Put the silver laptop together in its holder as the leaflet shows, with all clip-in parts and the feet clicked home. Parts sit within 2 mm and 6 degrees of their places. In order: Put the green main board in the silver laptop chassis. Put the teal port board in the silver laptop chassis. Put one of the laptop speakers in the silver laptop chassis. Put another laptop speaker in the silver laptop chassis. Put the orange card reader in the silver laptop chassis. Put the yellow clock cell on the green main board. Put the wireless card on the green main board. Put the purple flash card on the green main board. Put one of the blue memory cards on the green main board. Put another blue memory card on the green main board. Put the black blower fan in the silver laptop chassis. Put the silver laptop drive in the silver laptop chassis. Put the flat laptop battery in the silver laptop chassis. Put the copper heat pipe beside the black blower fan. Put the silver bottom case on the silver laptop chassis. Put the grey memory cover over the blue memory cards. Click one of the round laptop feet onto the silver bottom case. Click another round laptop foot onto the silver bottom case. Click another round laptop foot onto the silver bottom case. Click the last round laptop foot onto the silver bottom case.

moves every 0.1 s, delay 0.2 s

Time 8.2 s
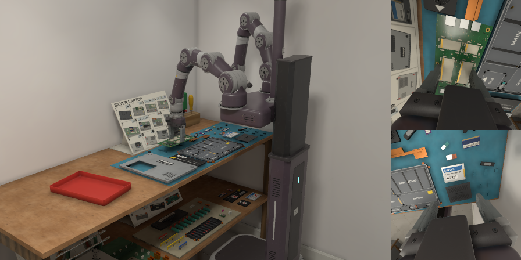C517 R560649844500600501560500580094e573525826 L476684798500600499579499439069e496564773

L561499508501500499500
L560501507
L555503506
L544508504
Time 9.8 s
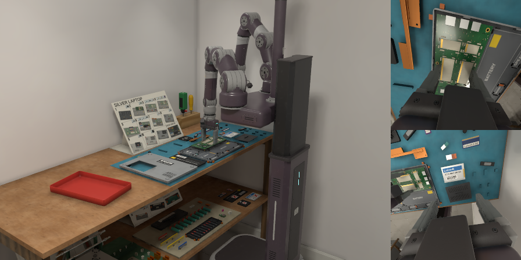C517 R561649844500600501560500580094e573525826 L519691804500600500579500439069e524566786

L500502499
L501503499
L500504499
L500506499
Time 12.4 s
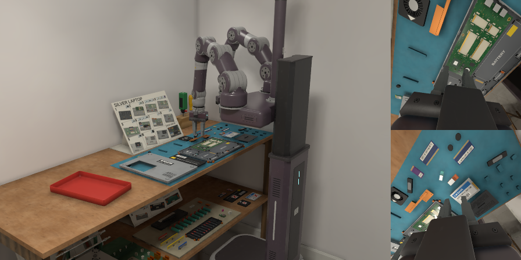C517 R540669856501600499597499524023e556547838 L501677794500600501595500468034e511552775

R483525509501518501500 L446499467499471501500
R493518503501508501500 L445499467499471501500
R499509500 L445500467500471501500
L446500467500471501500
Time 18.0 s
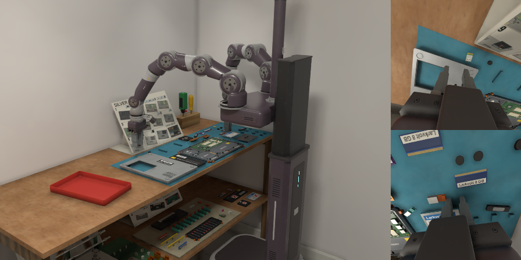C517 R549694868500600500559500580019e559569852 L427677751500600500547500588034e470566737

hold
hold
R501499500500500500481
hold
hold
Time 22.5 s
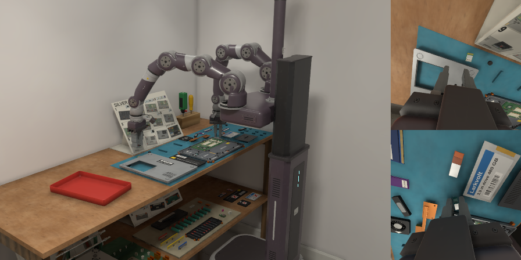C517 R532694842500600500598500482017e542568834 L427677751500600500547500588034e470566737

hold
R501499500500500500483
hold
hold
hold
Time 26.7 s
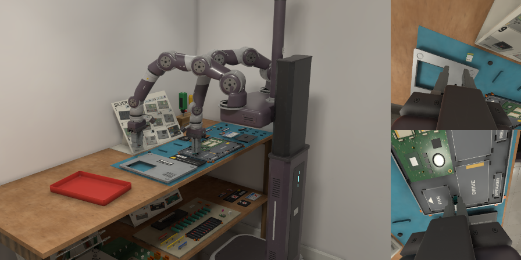C517 R500690765500600500579500438010e527568772 L427677751500600500547500588034e470566737

R501502500
R501502500
R501502500
hold
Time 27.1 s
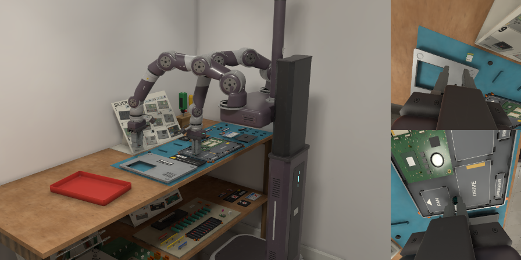C517 R500691765500600500579500438010e526570771 L427677751500600500547500588034e470566737

R502501501
hold
R502501501500500500500
hold
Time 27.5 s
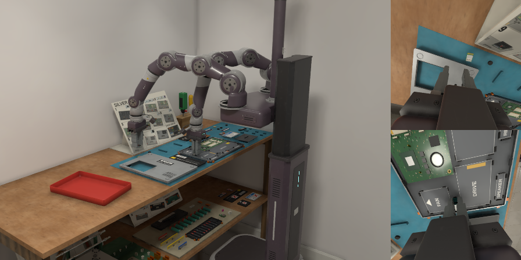C517 R500692765500600500579500439010e526571771 L427677751500600500547500588034e470566737

hold
R502500500
R502499500501500500510
R502499500500500500506
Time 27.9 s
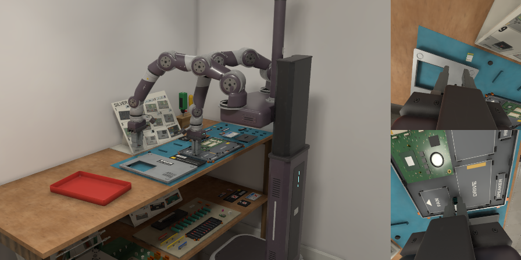C517 R500692765500600499579500439010e526571772 L427677751500600500547500588034e470566737

R501498500500500500500
R501489501
R502480503500499500500
R511474515500495500500
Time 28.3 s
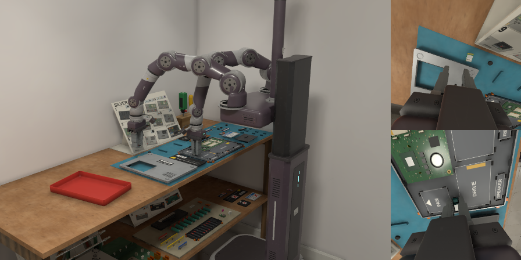C517 R500692765500600500579500439016e526570772 L427677751500600500547500588034e470566737

R520475530500490500540
R528484543500486500540
R533493550500483499540
R534498552500482499523
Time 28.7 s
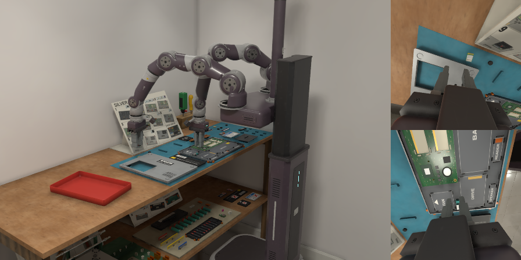C517 R505682774499600500585500447034e529561776 L427677751500600500547500588034e470566737

R535499553500482500500
R535500553500483500500
R535500553500482500500e514498547 Le499501500
R535500553500482500500e524500547 Le498501500
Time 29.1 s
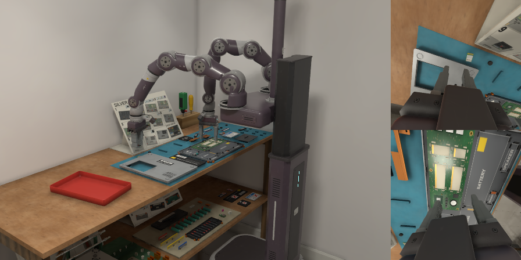C517 R518681795500600500595500469072e531556792 L427677751500600500547500588034e470566737

R533499552499482500500
R532498553500482500500
R532499554500483499500
R533499555501482499500
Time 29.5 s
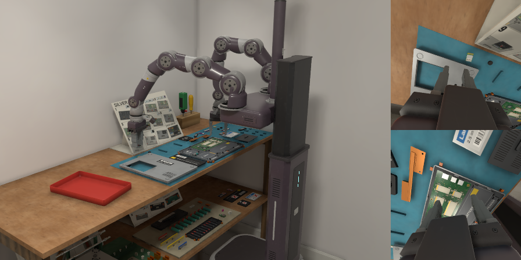C517 R532681817499600499600501494072e538555812 L427677751500600500547500588034e470566737

R533499555501482500500
R532498554501482500500e533501540
R532499554500483500500
R531499555500483500500
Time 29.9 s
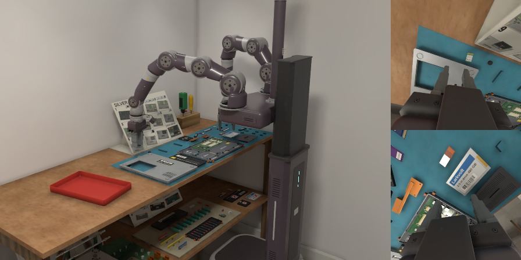C517 R546682839499600499598501520072e551555832 L427677751500600500547500588034e470565737

R532500556500482500500
R533498557501482500500
R532499556500482500500e551517490
R528500552499484500500
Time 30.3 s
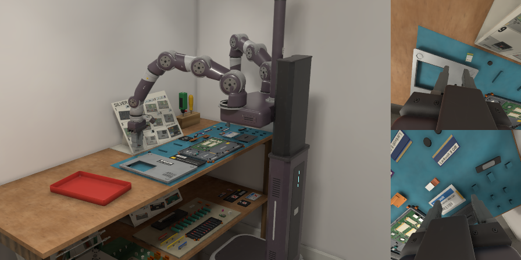C517 R560682861500600500590500544072e563555851 L427677751500600500547500588034e470565737

R527500545498484501500
R522501532499486503500 L499497499500500500500
R512510513
R503510502
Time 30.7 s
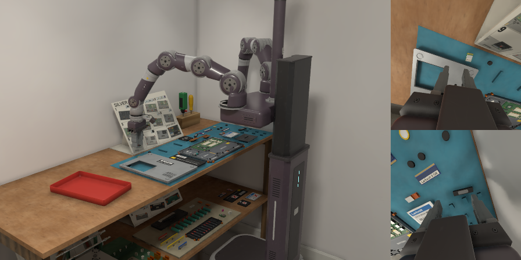C517 R570682881500600500579500561072e577560853 L427677751500600500547500588034e470565737

R500504499500500499500
hold
hold
R501499499
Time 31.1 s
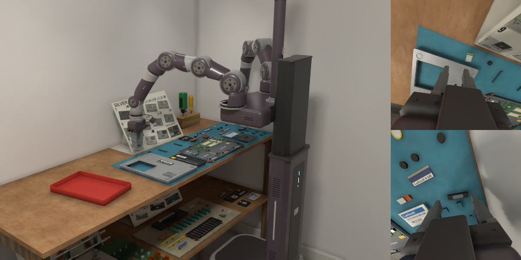C517 R572685882500600500578500563072e580565854 L426677751500600500547500588034e469566737

hold
hold
R500500499
hold
R500499499
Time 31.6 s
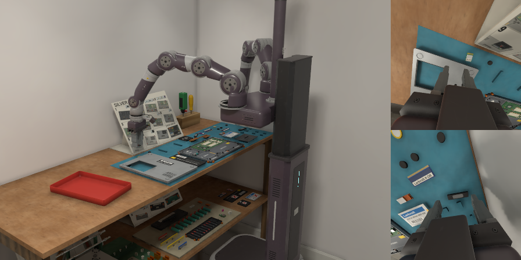C517 R572685882500600500578500563072e580565854 L427677751500600500547500588034e469566737

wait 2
R501505500
R502512501
R503516502
R503516502
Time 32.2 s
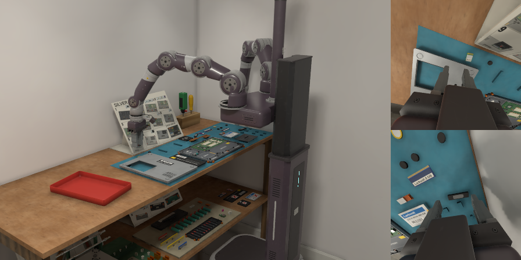C517 R572686882500600500578500563072e580565854 L427677751500600500547500588034e469566737

R502513502
R502509501
R502504500 L501499499
R501501499
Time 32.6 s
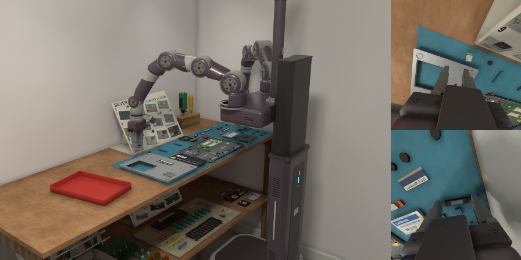C517 R572693883500600499578500563072e580572856 L427677751500600500547500588034e469566737

hold
hold
R500499500500500500482
hold
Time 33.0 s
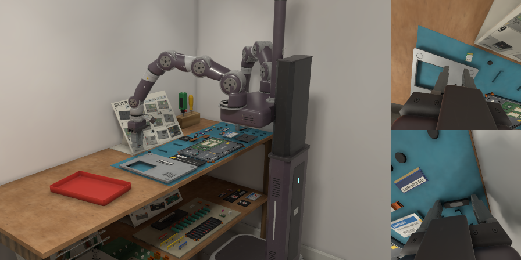C517 R573694883500600500578500563072e580573857 L427677751500600500547500588034e470565737

hold
R501499499
R501497499
R501490499500500500493
R500481497500500500504
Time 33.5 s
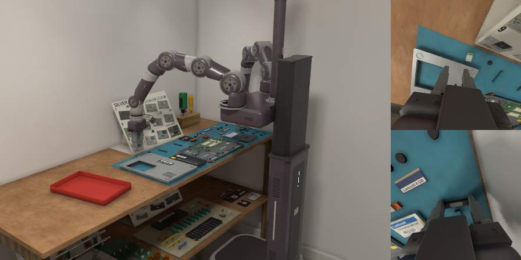C517 R573694883500600500578500563059e580573857 L427677751500600500547500588034e470565737

R498472486500499500500
R495468472500498500500
R492476457500496500500
R490488445500495500500
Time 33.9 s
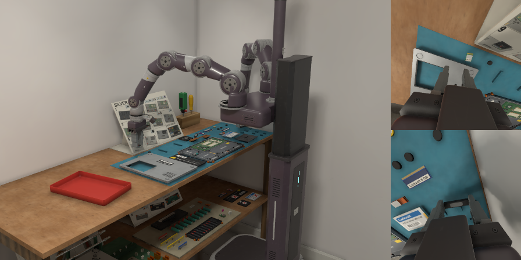C517 R572687881500600500577500563059e580566854 L427677751500600500547500588034e470565737

R489496440499495500500
R488499439499496500500
R489500440499496500500
R490500439499495500500e473496478 Le500502500
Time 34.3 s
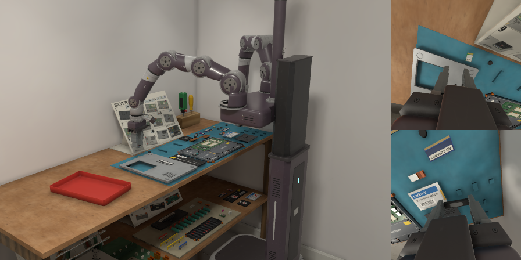C517 R568681861500600501573499568059e575556845 L427677751500600500547500588034e470566737

R490499439500495500500e469498476
R490500440500496500500e467500469
R489500440499496501500e468502461
R490500440499495501500e466503456 Le501501500
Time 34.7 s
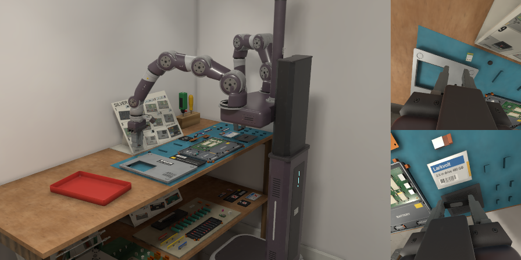C517 R563681836501600501569499572059e564554834 L427677751500600500547500588034e470566737

R490500441499495501500
R491501444499496500500
R493506454499496500500
R495512468
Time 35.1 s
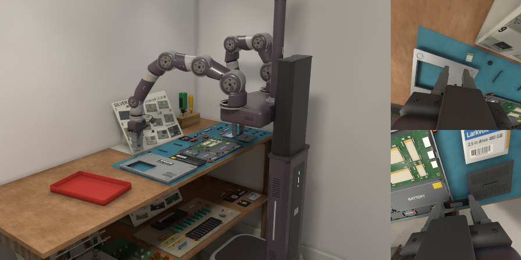C517 R558681812500600501564499577059e550555815 L427677751500600500547500588034e470566737

R498515483498499501500
R500515493
R501512499
R501508500
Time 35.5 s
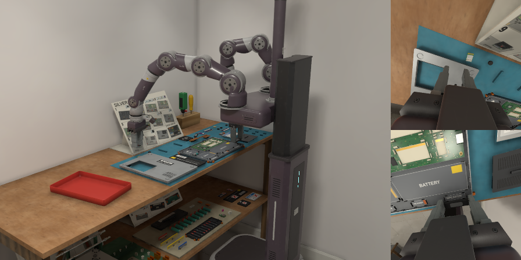C517 R556685797500600501561499579059e543560799 L427677751500600500547500588034e470566737

hold
R501501499
hold
hold
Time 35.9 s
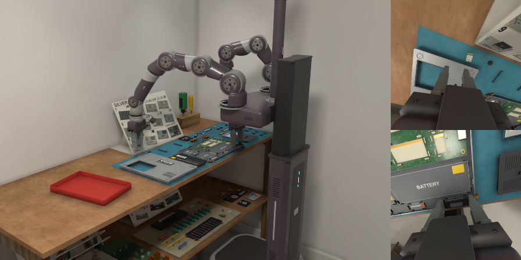C517 R555689797500600500562500579059e542564799 L427677751500600500547500588034e470566737

R501502501
R501505501
R501506500
R500504500
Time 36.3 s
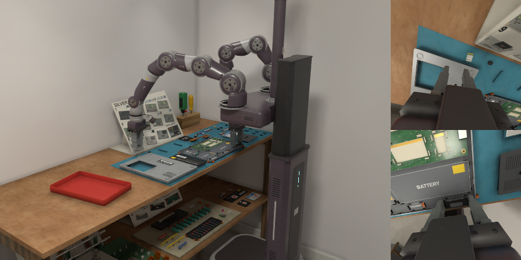C517 R555690797500600500562500579059e542564799 L427677751500600500547500588034e470566737

R501503500
R501502500
R501503500
R501502500
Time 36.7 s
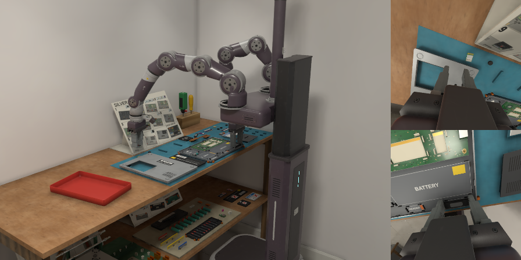C517 R555692797500600500562500579059e541566800 L427677751500600500547500588034e470566737

hold
R501501500
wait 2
R501500500
R501500500500500500510
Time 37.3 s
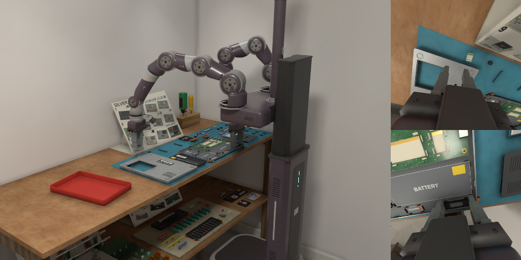C517 R555692797500600500561500579059e541567800 L427677751500600500547500588034e470566737

R501499500500500500506
hold
hold
R501498500
R501491500
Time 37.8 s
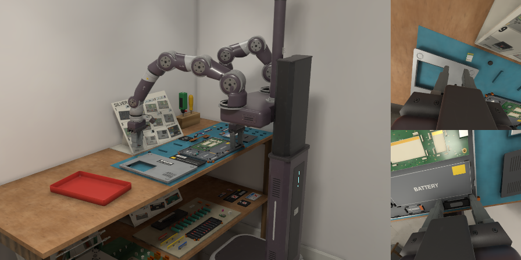C517 R555692797500600500562500579065e541567800 L427677751500600500547500588034e470566737

R499482502
R491475510500498500500
R480474520500495500507
R469482531500492500500
